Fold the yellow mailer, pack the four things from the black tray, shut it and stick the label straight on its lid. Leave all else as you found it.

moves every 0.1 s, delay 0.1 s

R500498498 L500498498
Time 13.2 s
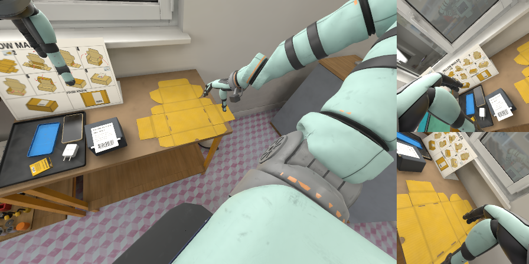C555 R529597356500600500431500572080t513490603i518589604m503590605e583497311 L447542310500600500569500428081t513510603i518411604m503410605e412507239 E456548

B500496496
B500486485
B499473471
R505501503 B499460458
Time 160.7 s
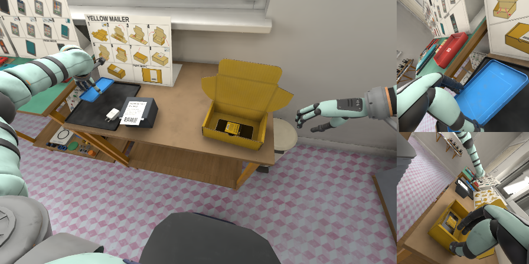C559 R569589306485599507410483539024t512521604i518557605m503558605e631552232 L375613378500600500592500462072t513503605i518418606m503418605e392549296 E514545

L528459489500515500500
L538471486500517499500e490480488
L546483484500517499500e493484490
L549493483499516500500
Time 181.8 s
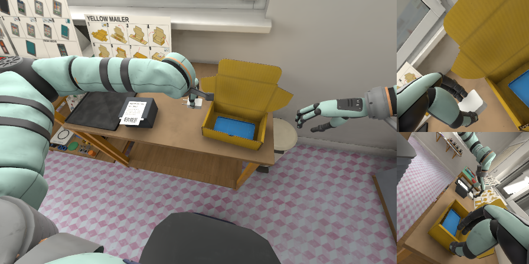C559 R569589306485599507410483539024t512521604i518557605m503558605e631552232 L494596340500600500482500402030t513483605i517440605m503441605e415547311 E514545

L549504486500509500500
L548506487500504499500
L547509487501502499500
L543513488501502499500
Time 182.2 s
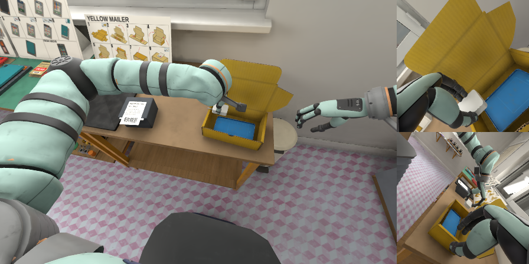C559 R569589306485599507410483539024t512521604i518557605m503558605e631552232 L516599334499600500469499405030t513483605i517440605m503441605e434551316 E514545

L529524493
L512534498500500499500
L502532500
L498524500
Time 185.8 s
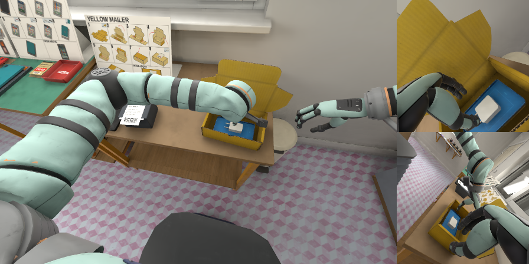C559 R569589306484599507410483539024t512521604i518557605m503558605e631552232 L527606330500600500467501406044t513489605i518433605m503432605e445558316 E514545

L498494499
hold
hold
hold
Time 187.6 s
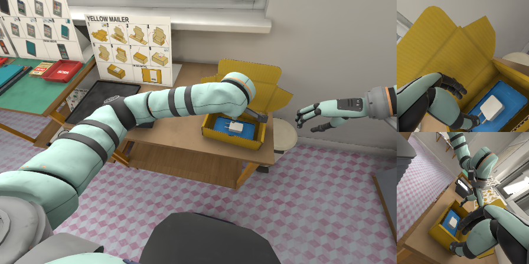C559 R569589306484599507410483539024t512521604i518557605m503558605e631552232 L526603330500600500467500406044t512489605i518433605m503432605e445574311 E514545

hold
hold
Re497521503
R498498499e492541505
Re487550506
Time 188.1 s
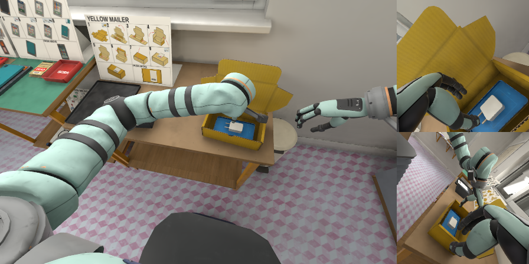C559 R569589306484599507409483539024t512521604i518557605m503558605e630556232 L526603330500600500467500406044t512489605i518433605m503432605e445574311 E514545

Re482551509
Re477551512
Re471548514
Re467544516
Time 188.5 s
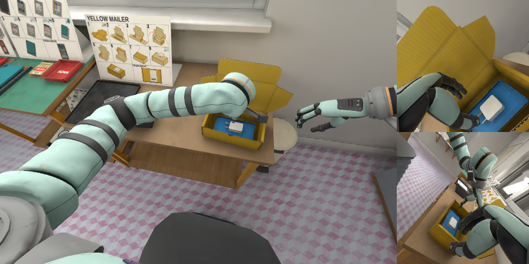C559 R569589306484598507410483539024t512521604i518557605m503558605e623577235 L526603330500600500467500406044t512489605i518433605m503432605e445574311 E514545

Re463539519
Re461534520
Re460527521
R498498499e461522521
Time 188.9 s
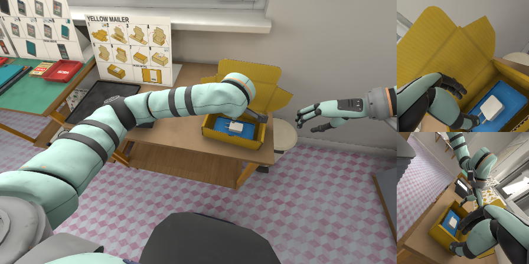C559 R569589306484598507410482540024t512521604i518557605m503558605e608595241 L526603330500600500467500406044t512489605i518433605m503432605e445574311 E514545

Re468515518
R498498500
hold
hold
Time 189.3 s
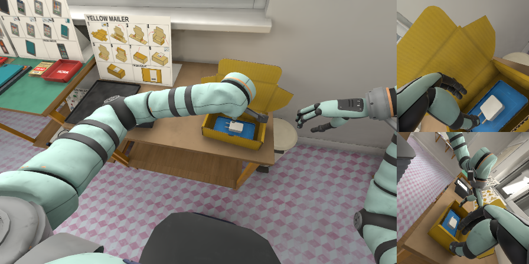C559 R569589306484598507410483540024t512521604i518557605m503558605e596602247 L526603330500600500467500406044t512489605i518433605m503432605e445574311 E514545

R499490506502506501500t500498500i500502500m500502500 L494497499500508500500t500499500i500501500m500502500
R498482513503514502500t500497500i500503500m500503500 L489496499500516499500t500495500i500505500m500505500
R497479516504516501500e492497512 L487495498501518499500m500505500
R497479516504516501500e490497513 L487495498501518499500t500495500i500505500m500505500
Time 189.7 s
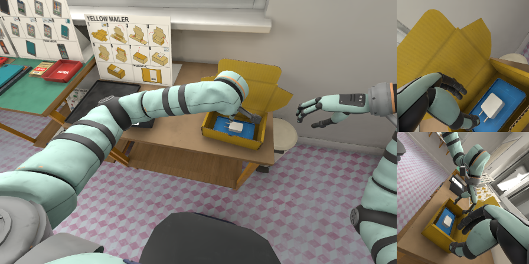C559 R569585309484598510415480548026t512520604i518559605m503559605e594602249 L524602330500600500456500410041t513488605i518434605m503434606e440575311 E514545

R498480516504516502500 L489495499500518499500t500495500i500505500m500506500
R498480516504516502500 L489495499500518499500t500496500i500505500
R498479516505517502500 L488495499500518499500t500499500i500501500m500501500
R498480516505517502500e482497516 L488496499500518499500t501492498i500505499m500503499
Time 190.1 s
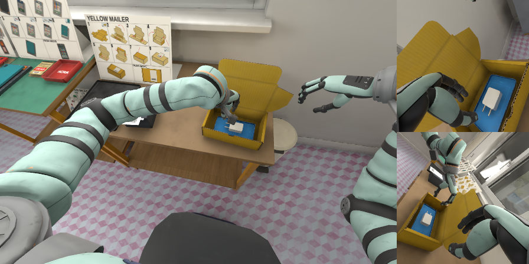C559 R569577317485597520429475566029t512518604i518560605m503561605e590600255 L519601330502600501433502426029t513482605i518440605m503441606e430574309 E514545

R497481515504516501500e480496516 L488496499500518499500t500498500i500501500m500501500
R495481515504516501500 L488497499500519499500t500495499i500504499m500502499
R493483515504516501500 L489497500500518499500t500491498i499506499m500504499
R491486514504516502500e483498510 L489499500500518499500t500501500i500499500m500499500
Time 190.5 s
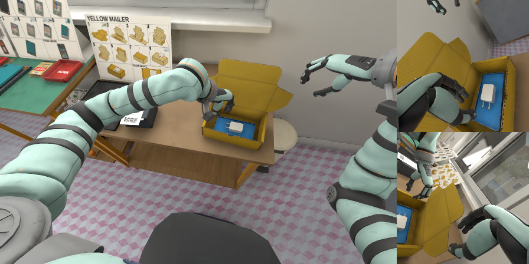C559 R568569325488595529449469580029t512518604i518560605m503561605e583598262 L514600330503600501415503448022t513478604i518443605m503443605e422574307 E514545

R487487514505516502500e489498507 L489499501500518499500
R483489515505516501500e494497505 L488500502501518499500
R479491514505516501500e494497505 L487502502501518500500
R476493513505516502500e495496505 L486504503500518500500
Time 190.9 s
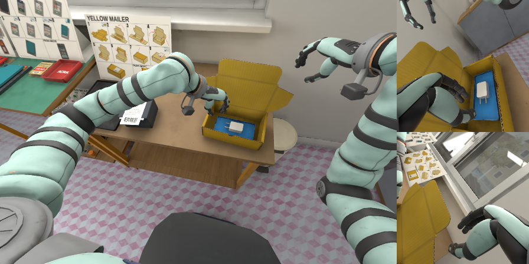C559 R562564333494593537471463588029t512518604i518560605m503561605e578596265 L509600330505600500404505473023t513478604i518443605m503442605e416574305 E514545

R474495513504516502500e495495506 L485507504500518499500
R474496514504516502500e489495508 L486508505500519499500
R473496514505516502500e490492510 L486508506501519499500
R473496513504516502500e496487512 L486509506501518500500
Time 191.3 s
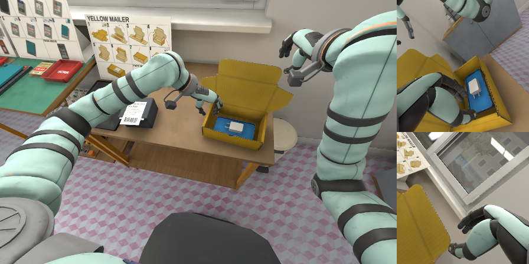C559 R552562340502590543495457590029t512518604i518560605m503561605e574594268 L503603333506600499400506501024t513479604i518442605m503442605e413575304 E514545

R474496513504516502500e497483514 L487509506500518500500
R476496512504515502500e494482514 L488508505500517500500
R485497507503509501500e496488509 L493504503501510500500
L498500500
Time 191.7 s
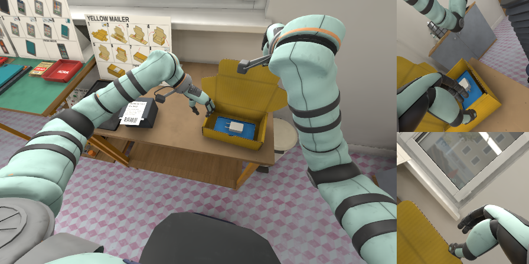C559 R540561346510588547518452586029t512518604i518560605m503561605e571588274 L497608335507600498404507528024t513479604i518442605m503442605e414576303 E514545

hold
L501498498500500500500
hold
hold
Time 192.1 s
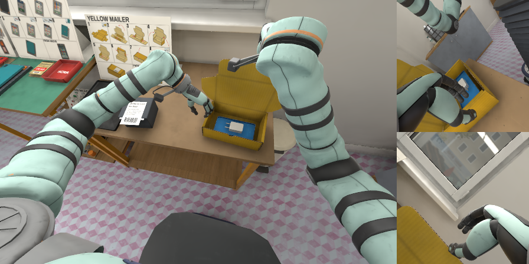C559 R539561347511587548520451585029t512518604i518560605m503561605e570587275 L496608336507600498405507531024t513479604i518442605m503442605e415576304 E514545

hold
hold
L501498499
R501498498 L502498499
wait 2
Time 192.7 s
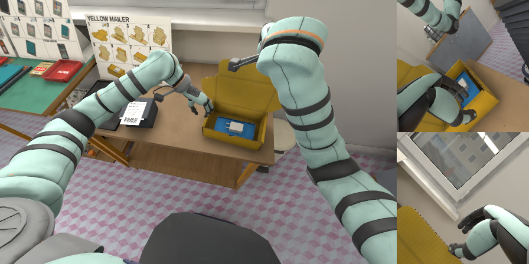C559 R539561347511587548520451585029t512518604i518560605m503561605e571587275 L497608336507600498405507531024t513479604i518442605m503442605e415576304 E514545

hold
R501505499 L501505499
R501512498 L501510499
R501515498 L501510499
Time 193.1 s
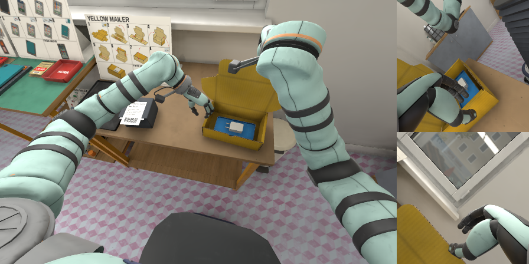C559 R539563347511587548520451585029t512518604i518560605m503561605e571588274 L497610336507600498405507531024t513479604i518442605m503442605e415577303 E514545

R500516498 L500509499
R500516498 L500508499
R500515499 L500507499
R501509499 L500507499m500500501
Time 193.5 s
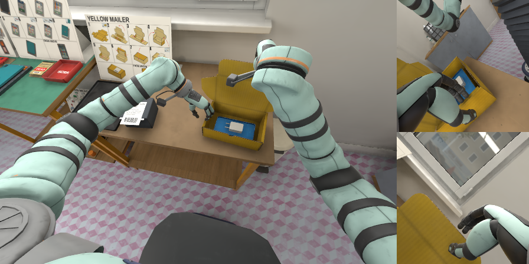C558 R539570347511587548520451585029t512518604i518560605m503561605e573592271 L497614336508600498405508531023t513479604i518443605m503443604e416579303 E514545

Li500499501
hold
R500499501
Li500498502m500498502
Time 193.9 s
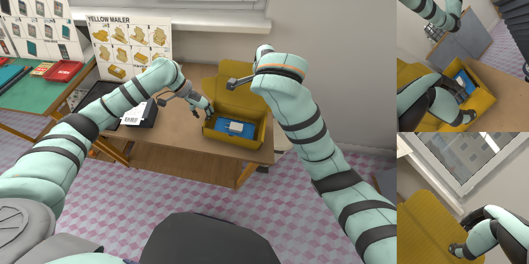C558 R539572347511587548520451585029t512518604i518560605m503561605e574593270 L498614337508600498405509531023t513479604i518444605m503443604e416580303 E514545

Rt500502500i500498500m500497500 Li500497502
Rt500504500i500496500m500495500
Rm500495500
Rt500504500i500496500m500495500 Lm501498501
Rt500503500i500496500m500495500 Li500496500
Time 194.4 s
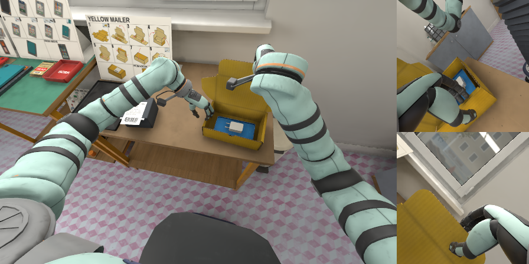C558 R539572347511587548520451585023t512521604i518557605m503557605e575593271 L498613337509600498405509531023t513479604i518444606m503443605e416580303 E514545

Rt500503500i500496500m500495500 Lm501497501
Rt500503500i500496500m500495500
Rt500503500i500496500m500495500 Li499496501
Rt500503500i500496500m500495500 Lm500498502
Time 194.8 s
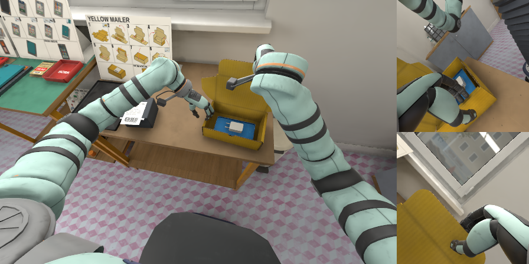C558 R539572347511587548520451585014t513525604i518553605m503551605e575593271 L497614337509600498405509531023t513479604i518443605m504443605e416580303 E514545

Rt500504500i500496500m500495500
Rt500504500i500496500m500495500 Lm500498502
Rt500504500i500496500m500495499
Rt500504500i500496500
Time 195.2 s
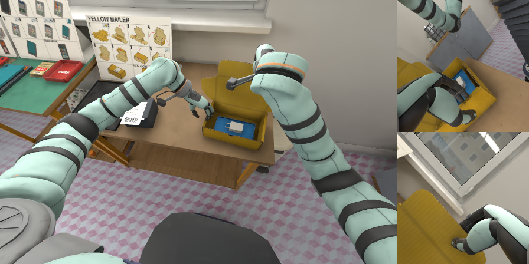C558 R539572347511587548520451585005t513529604i518548605m503545606e575593271 L497614337509600498405509531023t513479604i518443605m504442605e416580303 E514545

Rt500504500i500495500m500499499 Li499495501
Rt500505499i500496499m500498499 Li499495502
Rt502517493i499489495m501494497
Rt504529485i498481490m501490495 Li500501500
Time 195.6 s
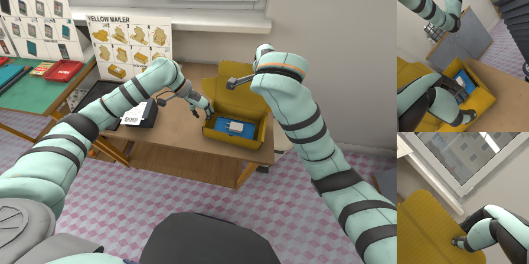C558 R539572347511587548520451585002t513530605i518546606m503543605e574593271 L498614337509600498405509531025t513479604i517440606m504443604e416580303 E514545

Rt504532482i498480489m501489494 Li501504499
R500499498501500500500i498480489m500488494 Lm499496504
R497500490503500500500m500488493e505504496
R495502483506500499500 Li500502499
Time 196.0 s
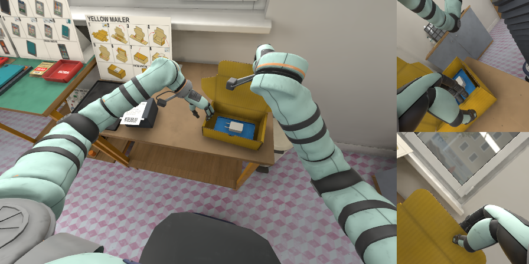C558 R539572347511587548520451585000t513533604i518544605m503542605e574593270 L498614336508600498405509531024t513479604i518441606m504443604e416580303 E514545

R495505486509500498500 Lm499495504
R497507491512500497500
R498509493513500496500
R498511493514500496500
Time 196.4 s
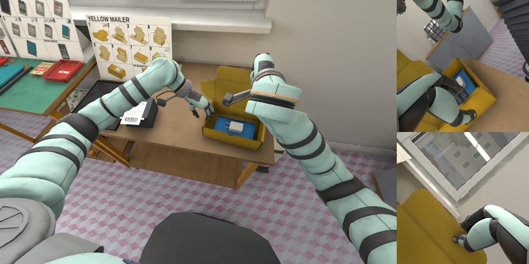C558 R537573341514579559519439577000t514534603i518544605m505543605e579597266 L498613337508600498405509531023t513479604i518443605m503443605e416580303 E514545

R497514492516500496500t503528484i498479488m500487492e521505485 Lm500494503
R497517491517500496500e520504484
R498520493517500496500e518505485 Lm501494503
R499523495517500496500m502486492 Lm501494504
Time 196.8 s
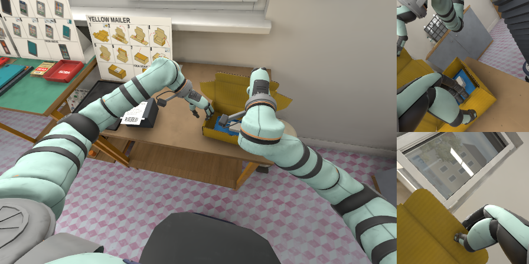C558 R536576337518561577515421559000t513537602i517546605m503545606e586599261 L498614337509600498405509531023t513479604i518443605m503443605e416580304 E514545

R500525498516500495500
R501526501516500495500
R502523503517500496500
R502520504515499497500t504528484i499478489 Lm500493504
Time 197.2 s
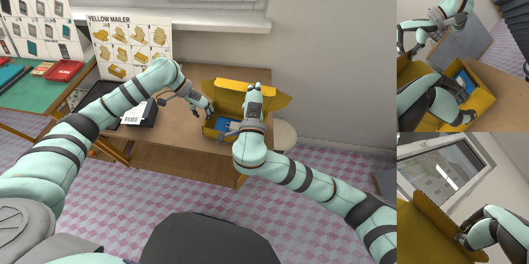C558 R535583335522537590509407536000t513536603i517546605m502547606e590601255 L498613337509600498405509531023t513479604i518443605m504443605e416580304 E514545

R502515504508499498500
hold
Rt504528483i499477487
hold
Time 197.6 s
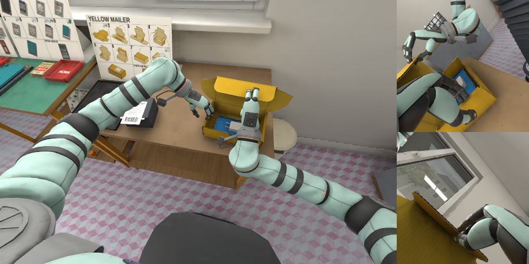C558 R535586336523520595504402519000t513536603i517547606m502549607e591602254 L498613337509600499405509531024t513479604i518443605m504443605e416580304 E514545

Rt503522489i499482492m502486494 Lt500503500i500496500m500489503
R501506502t501508497i500494498m501495498 Lt500504500m500488503
R501505502t500499500i500501500m500501500 Lm500487503
R501503501t500499500i499501500m500501500 Lm500487503
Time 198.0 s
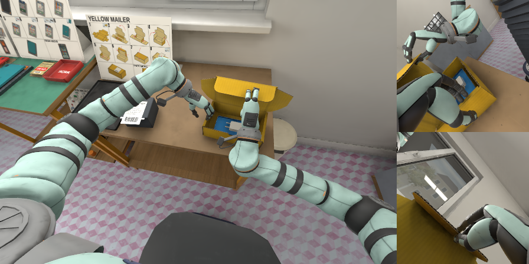C558 R535587336523520595504402520001t513535603i518548606m502550607e591602254 L498613337509600498405509531029t513482604i518439605m504441605e416580304 E514545

R501501501t500498500i499500500m500501500e501497502 Lm500487503
R501499500t500497500i499500499m500501499 Lm499486504
Rt500494500i500503499m500504499
R501499500t500488501i500509498m500510498 Lm499486504
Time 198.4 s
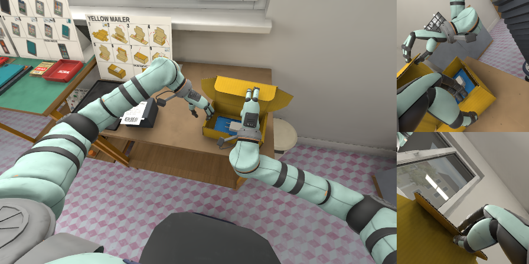C558 R535586335522522595505402521007t513532603i517552606m501553607e591601254 L497614337508600498405509531031t513483604i518439605m504440604e416580303 E514545

R500498498t500486501i501512498m502512498 L501503499
R499496488496499501500i501510498m502510497 L499489500498498501500
R499494478492498503500i501506498 L497476502497496500500m499487503
R504493476489497504500t500497500i501502499m502501499 L495475503495491498500m500506498
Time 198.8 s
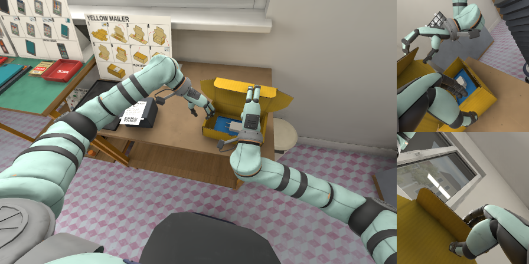C559 R535585331521527594506404526034t512519604i518566604m503566604e591601252 L497610336508600496405509529037t513483604i518439605m503428608e415578302 E514545

R510495479487497504500i500499500m500497501e515498487 L493485502492487497500m500511497
R516497484486496504500i500497500m500495501e519494488 L492491503491485496500
R520498488486496505500i500496501m499494501e522493486 L491494505490485495500
R522499489485496505500i500496501m500494500e522491486 L491495506490485495500m500502500
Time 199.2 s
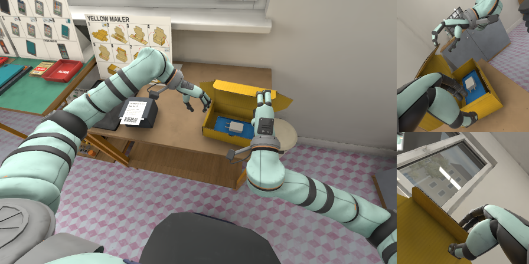C559 R540584323513547588510412546035t512517604i518566604m504565605e598601246 L494604338515598487402516508033t513483604i518439605m503437605e411575302 E514545

R523499489485496505500e523489486 L491495505491485495500
R523500489485496505500m500496500e523486486 L491494504491485495500
R522500490485496505500m500496500e523483487 L491494504491485495500
R522500493485496505500i500499500m500498499e523479489 L491494505491485495500
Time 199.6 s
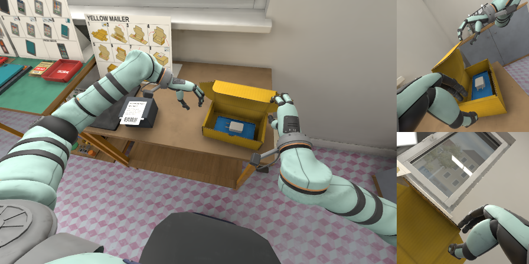C559 R549585318503566575512425565032t512517604i518563605m504561605e608596240 L490602341527594478404523482032t513483604i518439605m503438605e405576298 E514545

R522500495486497505500m500501500e524477489 L492494505491485495500
R520500496489498509500m500502500 L492495505491485496500
R518500497492499513500m500502500 L493495505491485495500
R517501498494501515500 L494496505491486495500
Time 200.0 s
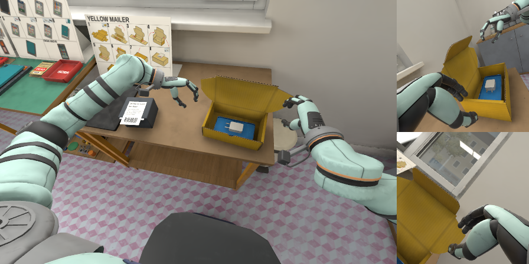C559 R558586316491579561517441579031t512517604i518562605m504561605e618587234 L486600343539588473413525457032t513483604i518439605m503438605e399576295 E514545

R517501499495501515500 L495496505491486495500
R516502500495501515500 L496495507491485495500
R516502501495501516500 L496496508491485495500
R516501501495501516500 L497496509491485495500
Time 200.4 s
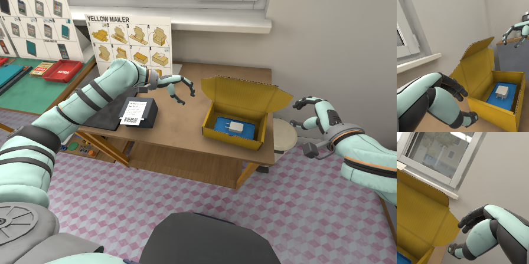C559 R565587316473579555530453583032t512517604i518562605m504561605e624582226 L485598346552580471427524436032t513483604i518439605m503438605e396576292 E514545

R517502502495501515500 L499495510491485496500
R517502502495501515500 L501496510491485496500
R516502503495501515500 L502497511491485495500
R514502504495501515500 L503497512491485495500
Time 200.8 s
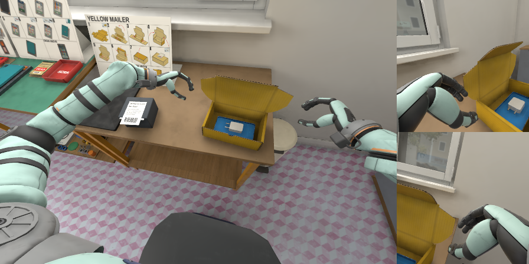C559 R571588317455575548541469586032t512517604i518562605m504562605e628577219 L485596351564572473446518418032t513483604i518439605m503438605e394574291 E514545

R513503506495501515500e505489496 L504497513491485495500e503500504
R512505511495501515500e503491503 L505497513491485495500e504500504
R511508517495501516500e500498510 L505497512491484495500e504497505
R508510526495501516500e496505519 L505497512491484496500
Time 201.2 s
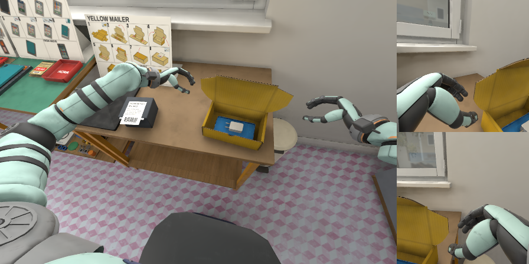C559 R576590321439566543547487587032t512517604i518562605m504562605e629572217 L487595358575563480468508406032t513483604i518439605m503438605e394573292 E514545

R504510530495501514500e493509526 L505497512492486496500
R501506520497500508500 L503498507495491497500
R499501506
hold
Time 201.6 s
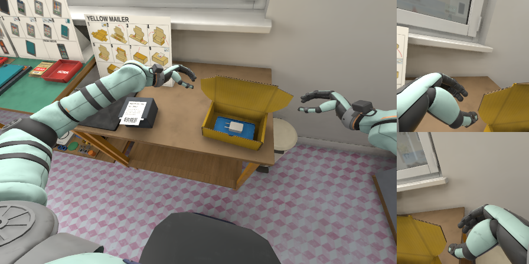C559 R578594331428557540549500587032t512517604i518562605m504562605e628574224 L489594362581557487484500401032t513483604i518439605m503438605e396572293 E514545

R499498498
hold
hold
R499500500 L500499500
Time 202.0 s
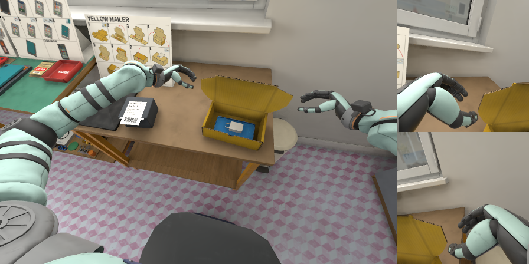C559 R578594331428557540549500587032t512517604i518562605m504562605e628574225 L489594362581557487484500401032t513483604i518439605m503438605e396572294 E514545

L499499500
L499499499
hold
hold
R494499503500501500500 L508499497500499500500
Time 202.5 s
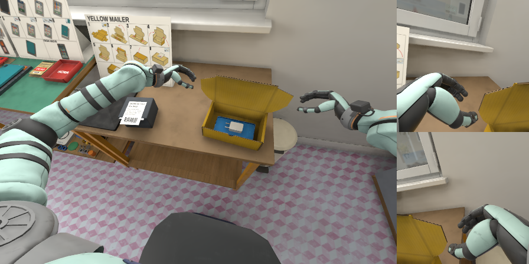C559 R577594331429557540549500587032t512517604i518562605m504562605e627574225 L489594362581557487484500401032t513483604i518439605m503438605e396572294 E514545

R488498507 L516499496
R485498507 L518498495500499500500
R483499505 L518498494
R482498505 L518498493
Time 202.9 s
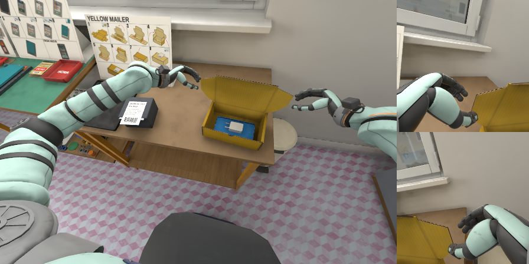C559 R573594334429557541549500587032t512517604i518562605m504562605e625578229 L494595361581557488485500401032t513483604i518439605m503438605e399574295 E514545

R483498505 L516498493
R489499502 L510498495
hold
hold
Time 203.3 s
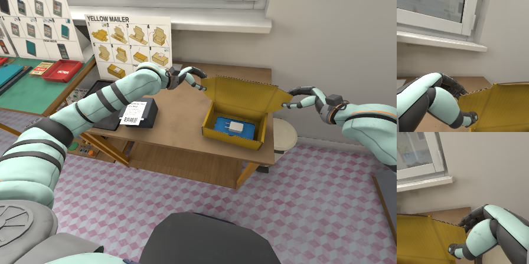C559 R567594336429557541549500587032t512517604i518562605m504562605e622582233 L501595359581557488486500401032t513483604i518439605m503438605e402576297 E514545

R500498499
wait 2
Rt500505500i500496500m500495500 Lt500496500i500504500m500505500
hold
Lt500496500i500504500m500505500
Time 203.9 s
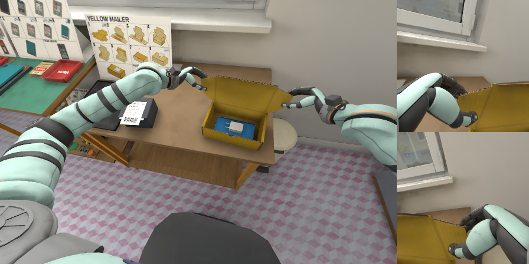C559 R567594336429557541549500587028t513519604i518560605m504559605e622582233 L501594359581557488486500401028t513481604i518440605m503440605e402576297 E514545

Rt500504500i500496500m500495500 Lt500496500i500504500m500505500
Rt500504500 Li500504500m500505500
Ri500496500m500495500 Lt500497500i500504500m500505500
Rt500504500i500496500m500495500 Lt500496500i500504500m500505500
